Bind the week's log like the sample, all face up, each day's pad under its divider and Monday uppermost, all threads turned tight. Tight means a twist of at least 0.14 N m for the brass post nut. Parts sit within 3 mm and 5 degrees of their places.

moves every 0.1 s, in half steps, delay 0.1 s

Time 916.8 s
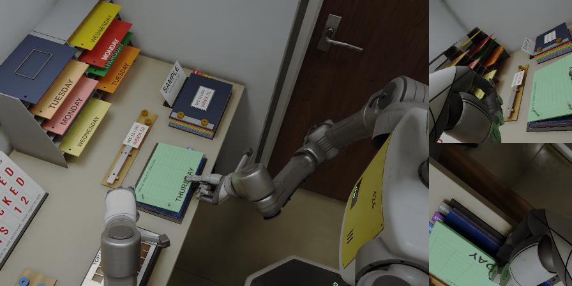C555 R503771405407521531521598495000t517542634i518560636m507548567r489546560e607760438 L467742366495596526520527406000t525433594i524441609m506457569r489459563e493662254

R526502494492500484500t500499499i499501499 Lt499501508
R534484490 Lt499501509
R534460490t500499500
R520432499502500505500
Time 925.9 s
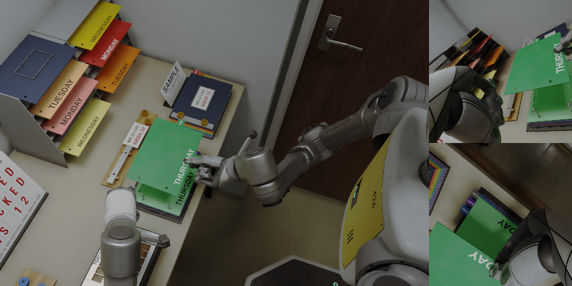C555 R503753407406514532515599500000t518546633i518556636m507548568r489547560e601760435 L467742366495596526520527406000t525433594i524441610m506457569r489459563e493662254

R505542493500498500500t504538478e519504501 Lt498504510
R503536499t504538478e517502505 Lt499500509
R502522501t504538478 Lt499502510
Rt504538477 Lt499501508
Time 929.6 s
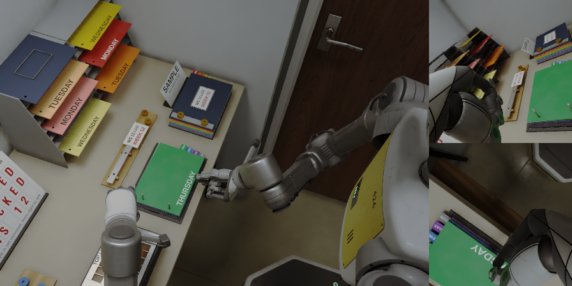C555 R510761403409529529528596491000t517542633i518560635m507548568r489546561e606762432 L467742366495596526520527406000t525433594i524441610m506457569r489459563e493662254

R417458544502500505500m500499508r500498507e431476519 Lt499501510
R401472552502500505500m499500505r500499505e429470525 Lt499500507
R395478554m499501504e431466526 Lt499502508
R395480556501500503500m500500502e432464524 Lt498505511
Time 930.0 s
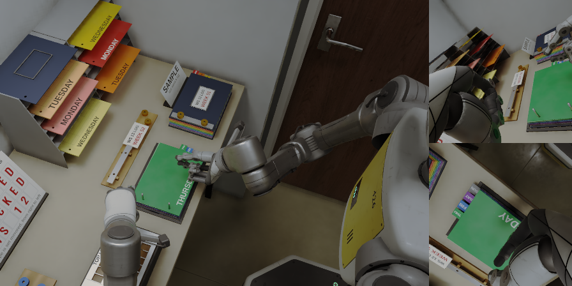C555 R494751411408524530523597492000t517539634i517563636m507547576r489543570e592757436 L467742366495596526520527406000t525433594i524441610m506457569r489459563e492662254

R395480556501500503500m500500502r500500501e433460522 Lt499501509
R397484555500500504500m500500502e436460519 Lt499501510
R401490552500500504500m500500502e441460517 Lt499501508
R407502548e448464511 Lt499502510
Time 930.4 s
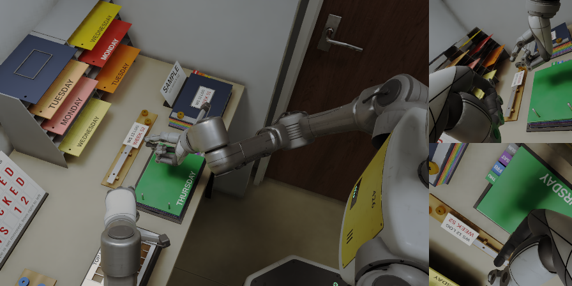C555 R472747423407522531521597493000t517539634i517563636m507548578r489543571e579749440 L467742366495596526520527406000t525433594i524442609m506457569r489459563e493661254

R416516545501500503500e456468506 Lt499501507
R425532540e464474503 Lt499502510
R433540537e468478498 Lt499501507
R439550533e469482491 Lt498504510
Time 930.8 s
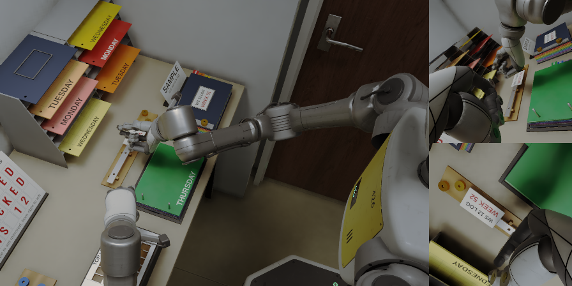C555 R453750432407521531520598493000t517539634i517563636m507547580r489543571e569743442 L467742366495596526520527406000t525433594i524441610m506457569r489459563e493661254

R445550529e472484489 Lt498504510
R455544525 Lt499500507
R471530518 Lt499500509
R490516509
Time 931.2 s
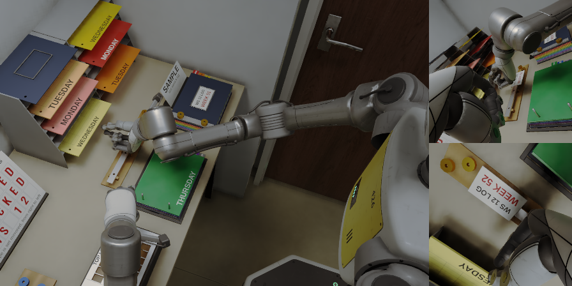C555 R440760439407521531519598493000t517539634i517563636m507547580r489543571e563739440 L467742366495596526520527406000t525434594i524441610m506457569r489459563e493661254

hold
hold
R502498501 Lt499501509
R497498501
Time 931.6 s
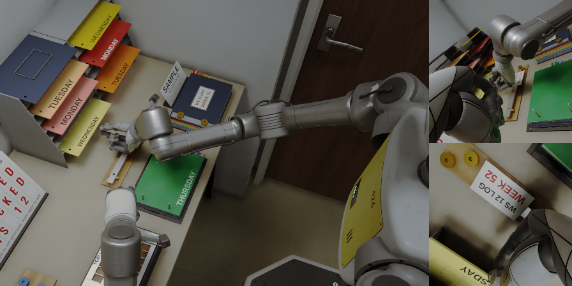C555 R439762440407521531519598494000t517539634i517563636m507547580r489543571e562739439 L467742366495596526520527406000t525433595i524441610m506457569r489459563e493661254

R488498502500498500500
R483498504
R482498506
R482498506
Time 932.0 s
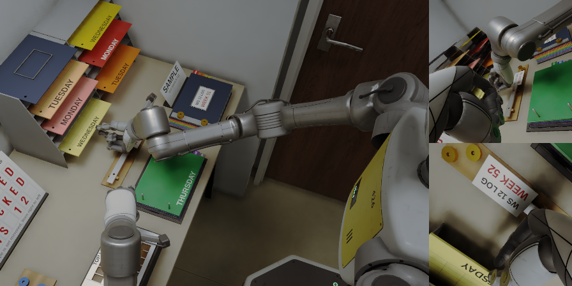C555 R436762440407521530520598494000t517539634i517563636m507547580r489543571e560737439 L467742366495596526520527406000t525432595i524441610m506457569r489459563e493661254

R484498507
R486498507
R487498505
R490498504
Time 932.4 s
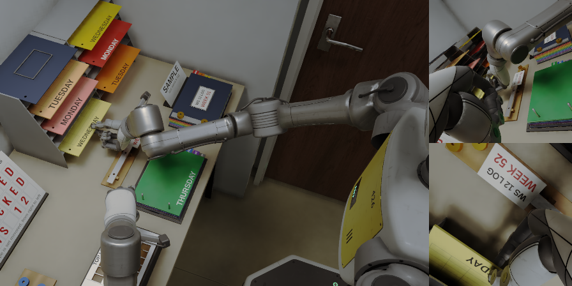C555 R432762442407521530520598494000t517539634i517563636m507547580r489543571e556734438 L467742366495596526520527406000t525432595i524441610m506457569r489459563e493661254

hold
hold
hold
Rt500501501i500497500
Rt501503501i501494500 Lt499503510
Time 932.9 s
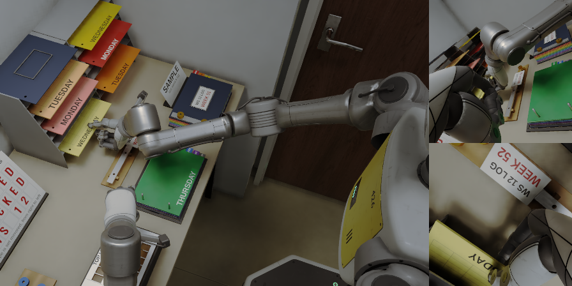C555 R430762442407521530520598494000t517539634i517563636m507547580r489543571e556734438 L467742366495596526520527406000t525432595i524441610m506457569r489459563e493661254

Rt501504500 Lt499501506
Rt501506500i501494500 Lt499502507
Rt501511496i502488495r500500499 Lt498505510
Rt503528488i505472486m500500497r500500497 Lt499501509
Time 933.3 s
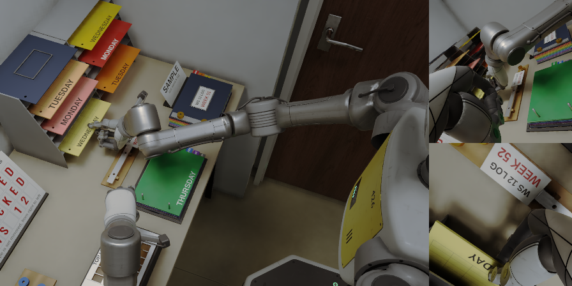C555 R430762442407521530520598494000t517541635i518559636m507547580r489543571e556734438 L467742366495596526520527406000t525432594i524441610m506457569r489459563e493661254

Rt506542475i509460473 Lt499501507
Rt507545473i509460472m500500497r500500497
Rt506544474i509458472m500500497r500500497 Lt498504510
R507498499t506542475m500500497r500500497 Lt499501508
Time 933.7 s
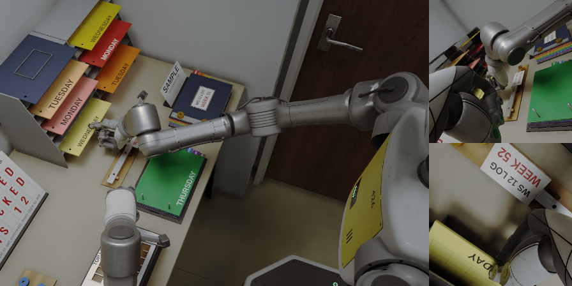C555 R430762442407521530520598494000t518544634i518557636m507548577r489544568e556734438 L467742366495596526520527406000t525433594i524441610m506457569r489459563e493661254

R519498495500500504500t506541476i510456471m500500497r500500497
R539498490502500510500t506541476m500500497r500501497
R561496482505500515500t506541476m500500497r500501497e558548507
R579492476507500520500t505541476m500500497r500501497e576558505
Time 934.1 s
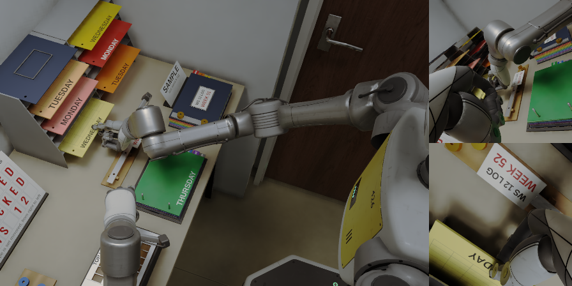C555 R436762440406516530516599495000t518545634i518558636m507548573r489544564e564740439 L467742366495596526520527406000t525433594i524441610m506457569r489459563e493661254

R592490471507500520500t505541476m500500497e586558505
R599486470506500518500t505541476m500500497r500501498e586550505
R601484470t505541476m500501497e581542503
R600482468t505540476r500501499
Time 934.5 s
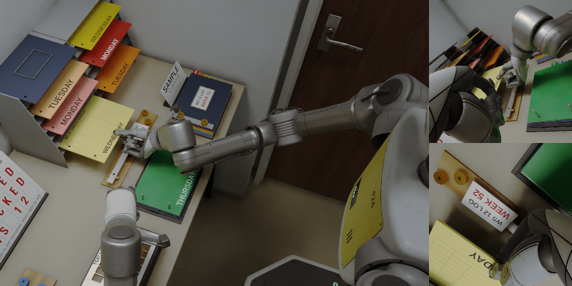C555 R452760435405505531505600499000t518545634i518558636m507548569r489545561e578749441 L467742366495596526520527406000t525433594i524441610m506457569r489459563e493661253

R595480464501500503500t505540476r500501499 Lt499501507
R593482458t505540476
R592482451504500502500t505540476e553526481
R588484445t505540476 Lt499501508
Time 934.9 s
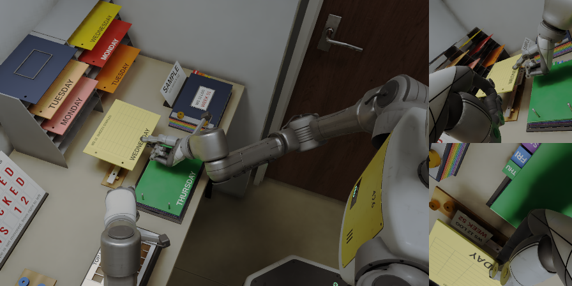C555 R472756427405503530503600499000t518545634i518558636m507549568r489546560e592755441 L467742366495596526520527406000t525433594i524442610m506457569r489459563e493662254

R585484440504502500500t505540476 Lt498504511
R585486440504502500500t505540476i510455470 Lt499500510
R584486439504500500500t505540476e541522465 Lt499502510
R575492444t505540476 Lt499501508
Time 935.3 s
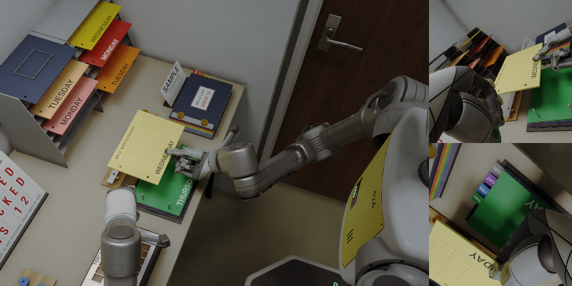C555 R493753414405503531504600502000t518545634i518558636m507549568r489546560e605761433 L467742366495596526520527406000t525433594i524441610m506457569r489459563e493662254

R557506456504500502500t505540476 Lt499502508
R537522472t505540476
R519534486t505540476 Lt498504511
R509538495500500500500t505540476 Lt499500510
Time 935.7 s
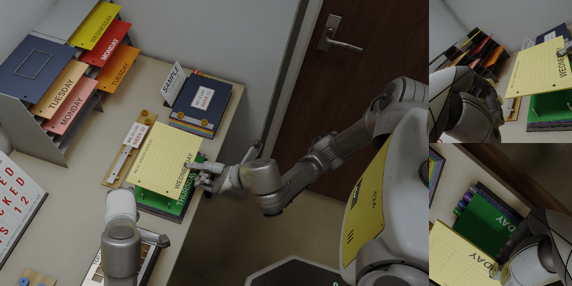C555 R503755406405502531504600504000t518545634i518558636m507549568r489546560e610763430 L467742366495596526520527406000t525433594i524442609m506457569r489459563e493662254

R504534500t505540476 Lt499501510
R504528500t505540476 Lt499501507
Rt505540477
Rt505540477 Lt498505510
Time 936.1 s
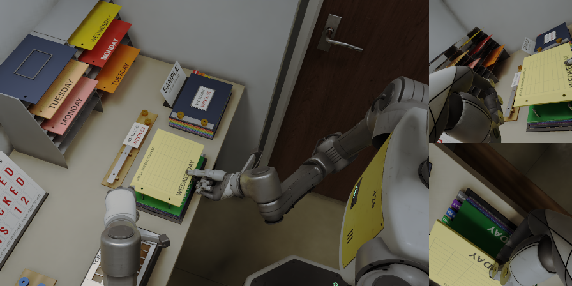C555 R504762405405502531504600504000t518545634i518558636m507549568r489546560e614763430 L467742366495596526520527406000t525432594i524441610m506457569r489459563e492662254

R502498501t505540477 Lt499501510
Rt505540477 Lt499501507
R500500500501500498500t505540477
R501504498500502489500t505540477 Lt498504510
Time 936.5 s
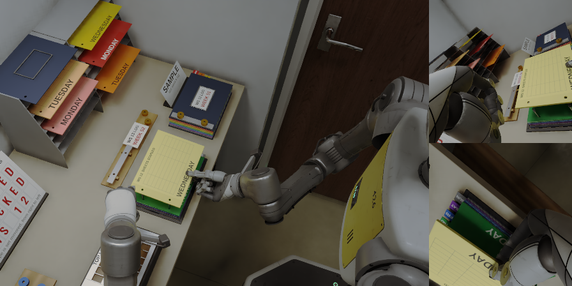C555 R504763405405503531504600504000t518545634i518558636m507549568r489546560e615763430 L467742366495596526520527406000t525432594i524442609m506457569r489459563e493662254

R501508498501502483500t505540477 Lt499501507
R500510500t505540477 Lt499501509
R500510500t505540477 Lt499503509
R502512501t505540477 Lt499501509
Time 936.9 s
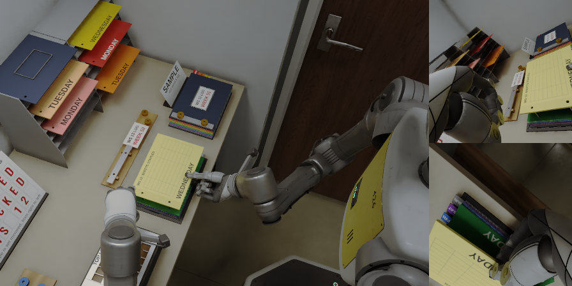C555 R503765405406510531512599505000t518545634i518558636m507549568r489546560e611764429 L467742366495596526520527406000t525433594i524442609m506457569r489459563e493662254

R502514501t504540477 Lt499501508
R502516501500500500500t504540477 Lt499501509
R502516501t504540477 Lt499501508
Rt504540477 Lt499502508i499509466
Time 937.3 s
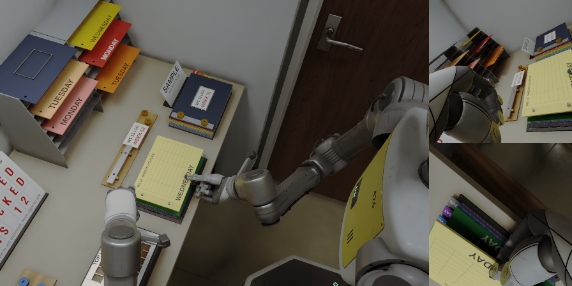C555 R503768405406510532513599505000t518545634i518558636m507549568r489546560e612764429 L467742366495596526520527406000t525433594i524441610m506457569r489459563e493662254

Rt504540477 Lt499501509
R503498499500500500500t504540477 Lt499502508
Rt504540477 Lt498504511
R502498501499500497500t502528487i506468483 Lt499501507
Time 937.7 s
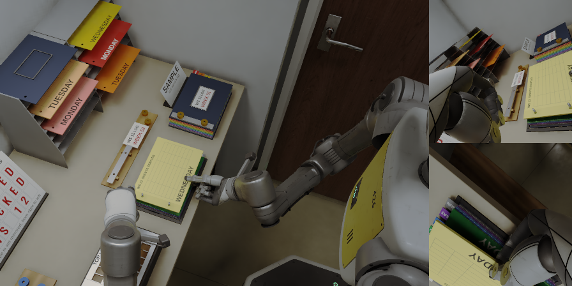C555 R503770405406511532513599505000t518545634i518558636m507549568r489546560e613764429 L467742366495596526520527406000t525433594i524441610m506457569r489459563e493662254

R502498501493500491500t500507498i501492498 Lt499500510
R502498501487500484500t500500499i500501500
R502498501482502482500t500500499e481502483
R504498500483502482500i500501499
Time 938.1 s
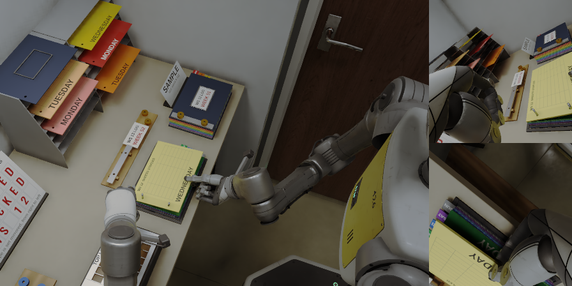C555 R504770405407520531521598498000t517542634i518559636m507549568r489546560e610764427 L467742366495596526520527406000t525432594i524441610m506457569r489459563e493662254

R519498495487500484500t500500499i500501500
R532492491492500488500t500498500i500503500
R536472491497500497500t500497500i500503499
R528446496501500503500t500498500e495502491
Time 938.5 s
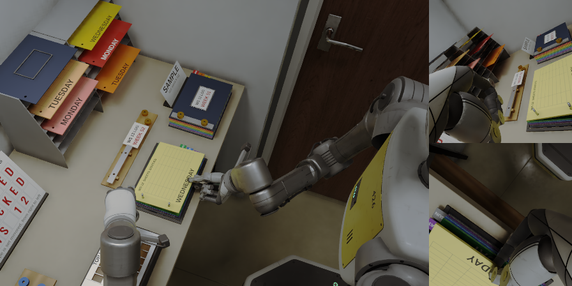C555 R507770404410532529530595490000t517542633i518561636m507549568r489546560e610764426 L467742366495596526520527406000t525432595i524441610m506457569r489459563e493662254

R510418508503500508500t500499500m500500502r500499502e474498496
R489408528504502510500t500499501i499500501m500499505r500499506
R464418556502502510500m500497506r500499507
R446436584i500499500m500500506r500499506 Lt499502508
